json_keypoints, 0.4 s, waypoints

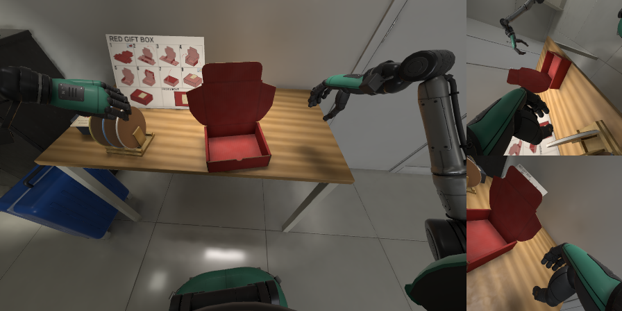R 545 -331 954, 16 7 -99, 92 35 17, 47, tips 15 16 124, 21 78 125, 4 77 125, -12 78 121, -28 80 109. L 568 262 954, 56 -7 -82, 6 100 -5, 21, tips 15 -29 125, 21 -65 126, 4 -65 126, -13 -65 122, -27 -67 110. Base. Camera 158 -11 1245, 63 -9 -77, -12 -99 2
{"right": {"points": [526.3, -339.4, 1072.6, 514.5, -342.9, 948.7, 575.7, -319.3, 960.1], "thumb": [15.0, 15.9, 124.2], "index": [20.8, 77.8, 125.0], "middle": [4.4, 77.3, 125.3], "ring": [-12.2, 78.1, 121.4], "little": [-27.9, 79.8, 109.1]}, "left": {"points": [500.5, 270.4, 1052.9, 569.2, 282.1, 953.0, 566.6, 241.4, 954.9], "thumb": [14.8, -29.1, 124.5], "index": [20.9, -64.9, 125.8], "middle": [3.9, -65.1, 125.6], "ring": [-12.8, -65.3, 121.6], "little": [-27.3, -67.2, 109.5]}, "base": [0.0, 0.0, 0.000]}

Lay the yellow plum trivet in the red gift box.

{"right": {"points": [526.3, -338.9, 1072.6, 514.4, -342.5, 948.7, 575.8, -318.8, 960.1], "thumb": [15.0, 15.7, 124.2], "index": [20.7, 78.0, 125.1], "ring": [-12.2, 78.2, 121.4], "little": [-27.9, 79.9, 109.1]}, "left": {"points": [513.3, 406.1, 1032.5, 598.8, 406.1, 945.8, 584.3, 367.8, 941.3], "thumb": [14.8, -28.9, 124.5], "index": [20.9, -65.0, 125.8], "middle": [4.0, -64.5, 125.9], "ring": [-12.8, -65.3, 121.7], "little": [-27.3, -67.1, 109.5]}, "base": [0.0, -0.2, 0.001]}
